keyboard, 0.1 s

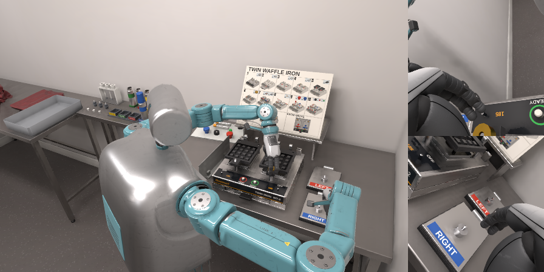R 357 796 687, 1 100 0, 29 0 96, 96, tips 15 -24 117, 21 117 118, 4 117 118. L 203 752 905, 0 100 0, -12 0 99, 36, tips 17 -22 124, 24 -73 126, 6 -73 125. Base. Camera 909, -5 54 84, 100 9 0

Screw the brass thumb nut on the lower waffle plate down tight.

L> r1 q7 z13 thumb 2 -3 0
